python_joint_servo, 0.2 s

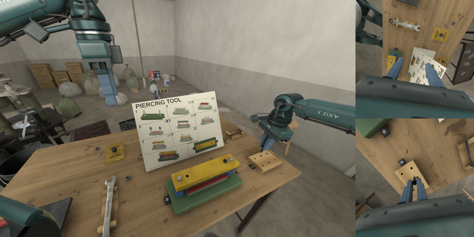R joints 101 36 -109 69 -77 82 -76, 575 -261 95, 0 1 -100, 96 28 0, 12. L joints 140 53 -103 102 -55 111 -3, 367 259 359, 0 0 -100, 82 57 0, 58. Torso joints 373. Base. Camera 116 21 473, 83 20 -53, 23 -97 0
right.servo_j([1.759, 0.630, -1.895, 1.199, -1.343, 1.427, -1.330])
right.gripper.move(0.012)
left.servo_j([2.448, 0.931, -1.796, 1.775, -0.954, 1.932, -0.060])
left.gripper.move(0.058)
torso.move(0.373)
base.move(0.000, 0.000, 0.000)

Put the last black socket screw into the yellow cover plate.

right.servo_j([1.798, 0.641, -1.868, 1.349, -1.350, 1.455, -1.444])
right.gripper.move(0.000)
